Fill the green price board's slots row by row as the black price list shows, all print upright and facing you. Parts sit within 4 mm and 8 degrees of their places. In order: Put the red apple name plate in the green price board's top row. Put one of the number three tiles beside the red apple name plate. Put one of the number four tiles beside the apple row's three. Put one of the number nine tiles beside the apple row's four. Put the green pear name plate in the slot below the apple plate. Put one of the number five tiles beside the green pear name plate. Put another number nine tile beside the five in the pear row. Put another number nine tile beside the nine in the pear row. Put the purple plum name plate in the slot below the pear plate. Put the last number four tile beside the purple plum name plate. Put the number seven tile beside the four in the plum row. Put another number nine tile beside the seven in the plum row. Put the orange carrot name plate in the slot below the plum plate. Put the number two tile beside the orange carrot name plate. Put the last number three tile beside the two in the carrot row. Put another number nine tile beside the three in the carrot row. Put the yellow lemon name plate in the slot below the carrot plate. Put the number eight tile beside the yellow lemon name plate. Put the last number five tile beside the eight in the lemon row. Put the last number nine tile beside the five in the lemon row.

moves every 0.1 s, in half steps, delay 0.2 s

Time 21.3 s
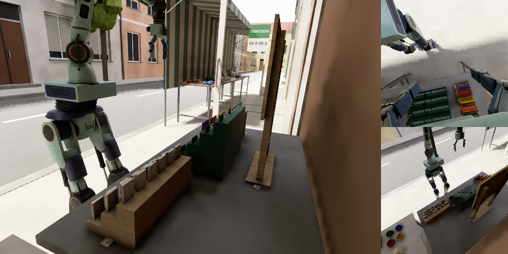C516 R453495580501600500536500593138e380404535

hold
B504501500
B515504500
B530508500
B543511500
B552513500
B556514500
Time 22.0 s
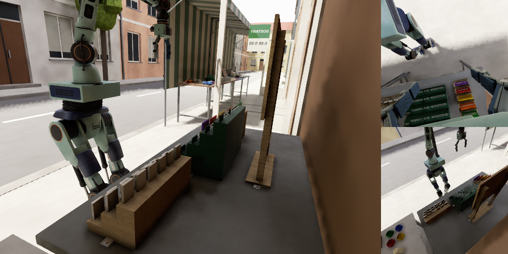C516 R461494579501600500536500593138e386404534

B556515500
B551514500
B542511500
B531508500
B516504500
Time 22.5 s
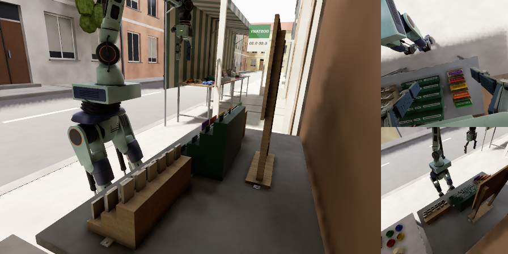C516 R494495575500600500536500593138e421404530

hold
hold
hold
hold
hold
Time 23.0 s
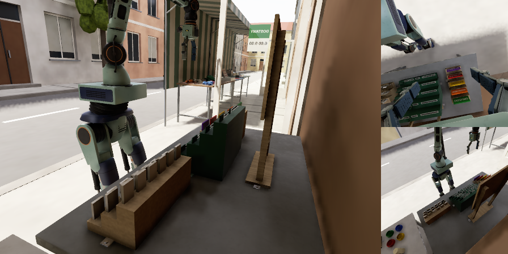C516 R498494575501600500536500593138e425404530

hold
R506510500500484500460
R514520499500470500460
R522536499500464500460
R530546499500462500460
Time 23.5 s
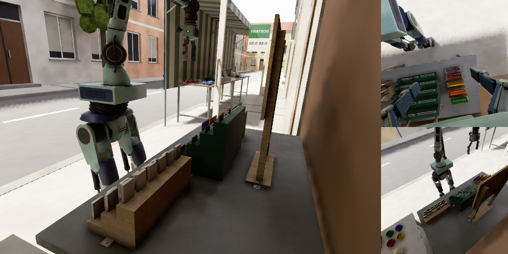C516 R499497575500600500525500597129e427404530

R536556499500462500460
R542562498500464500460
R542564498500464500460
R542564498500464500460
R540564498502464498465
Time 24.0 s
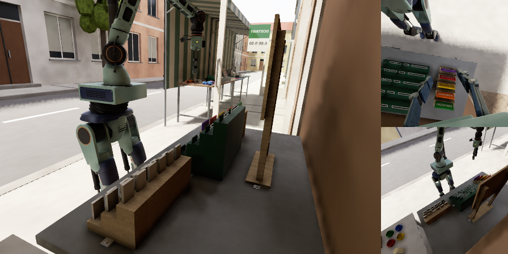C516 R508510574500600500494500600066e437407531

R542562498502464498500
R542562498500464498500
R542564498500464498500
R540564498500464500500
R540562498500466500500
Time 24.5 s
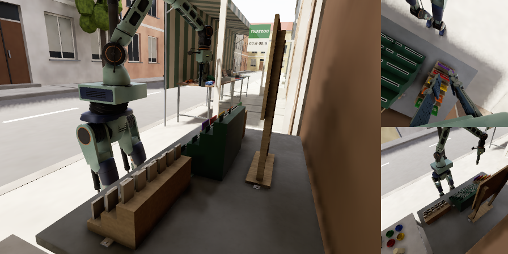C516 R521530574500600500457500590024e456416533

R542562500500464498500
R542564498500464498500
R540562498502464498500
R540562498502464500500
R536558497500464500500
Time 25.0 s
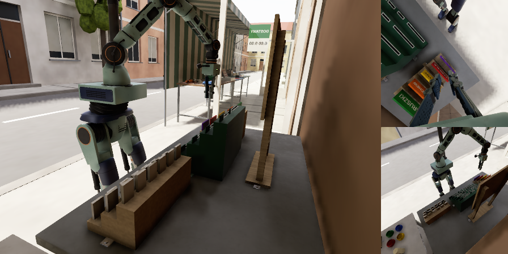C516 R531545574500600500431500573024e468426533

R532554499500464498500
R524544501500464498500
R516534499500466498500
R508524498500480498500
R504516500
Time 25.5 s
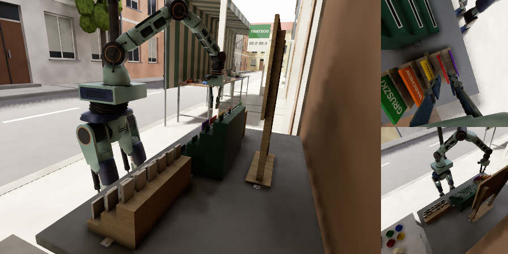C516 R540561573500600500409500542024e481440533

hold
R500502500500500500500
hold
hold
hold
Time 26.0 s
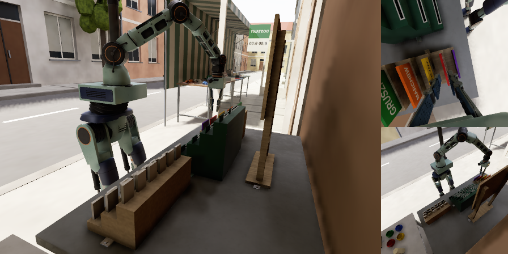C516 R540563573500600500408500540024e482441533

R498520498500500498500
R494542494500500496500
R494554494
R498552498
R500544500
R500534502
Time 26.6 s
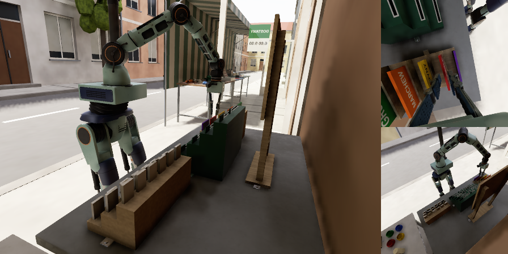C516 R539570572502600500408502540024e484443533

R500516500
hold
hold
R500500500500500500476
hold
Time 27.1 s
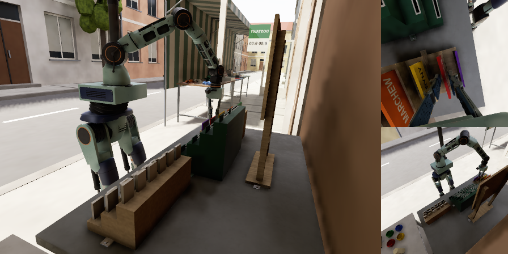C516 R539577572502600500408502540024e486448535

hold
hold
hold
hold
R500496500
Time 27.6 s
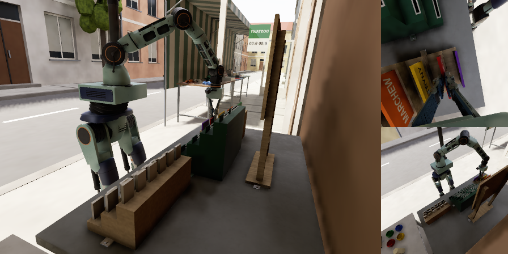C516 R539578572502600500408502540006e486448535

R500478500
R500456498
R502428488
R505406476
R508398458
R510404444
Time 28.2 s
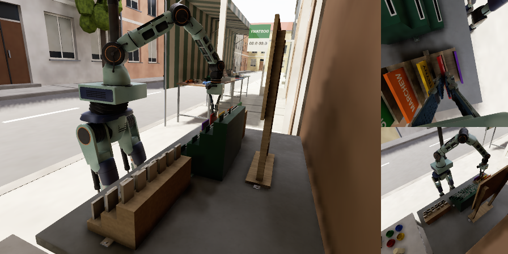C516 R540569571502600500408502540006e483442533

R515418431
R517430419
R520442409
R520452403
R520456399
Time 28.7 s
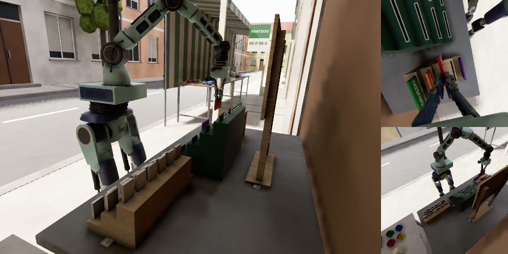C516 R543544555502600500408502540006e473430521

R520456397
R520456401500500500500
R520458401
R520460399
R520468403
